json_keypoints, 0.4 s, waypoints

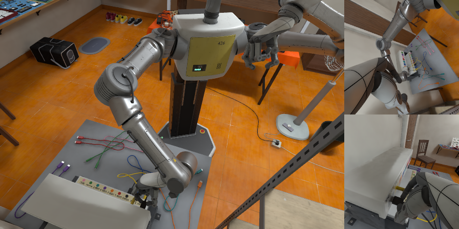R 660 -392 169, 39 -21 -89, -51 -86 -2, 5, tips 17 37 122, 18 67 123, 7 49 68, -11 47 61. L 441 31 568, 50 0 -86, 13 99 8, 17, tips 16 -27 123, 17 -74 124, 7 -47 80, -11 -43 71. Base. Camera 879 -369 923, -63 17 -76, 21 98 4
{"right": {"points": [612.7, -366.2, 276.1, 666.0, -381.2, 168.9, 653.3, -402.7, 168.5], "thumb": [17.5, 36.9, 121.8], "index": [18.4, 67.0, 122.9], "middle": [7.0, 49.1, 67.8], "ring": [-10.9, 46.5, 60.7]}, "left": {"points": [380.3, 30.2, 671.3, 443.2, 48.9, 569.1, 438.2, 12.2, 566.1], "thumb": [15.8, -27.4, 122.6], "index": [17.4, -74.2, 123.8], "middle": [6.8, -47.2, 80.1], "ring": [-10.6, -43.3, 71.3]}, "base": [0.0, 0.0, 0.000]}

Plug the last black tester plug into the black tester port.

{"right": {"points": [616.8, -366.3, 272.5, 674.4, -387.1, 168.8, 664.3, -404.3, 168.5], "thumb": [23.4, 65.6, 107.6], "index": [24.3, 38.8, 105.7], "middle": [7.0, 47.8, 68.0], "ring": [-10.9, 46.3, 60.0]}, "left": {"points": [381.8, 29.7, 670.8, 444.8, 49.0, 568.7, 439.6, 11.2, 565.6], "thumb": [15.7, -27.6, 122.6], "index": [17.3, -75.1, 123.7], "middle": [6.8, -47.3, 80.2], "ring": [-10.7, -43.5, 70.8]}, "base": [0.1, 0.0, 0.000]}
